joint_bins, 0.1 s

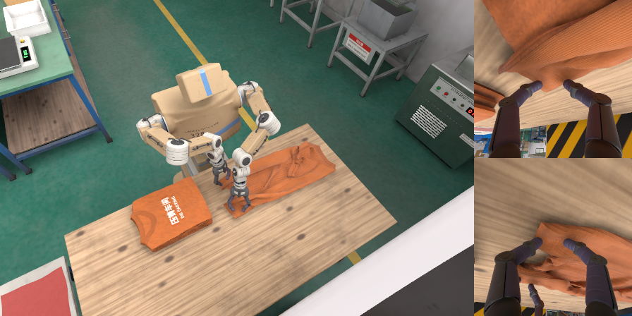R joints 117 -7 -109 115 -63 -1 100, 315 -20 831, 21 8 -97, -37 93 0, 34, tips 0 -26 146, 0 25 147. L joints 109 -8 -119 78 -48 0 57, 497 -29 832, 37 -24 -90, 55 84 0, 34, tips 0 25 146, 0 -25 147. Torso joints 402. Base. Camera 1001 -316 2178, -49 26 -83, 46 89 1

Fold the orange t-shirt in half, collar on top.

127 128 127 128 128 127 128 69 128 128 128 128 128 128 127 128 128 128 128 127 128 69 128 128 128 128 128 128 128 128 128 128
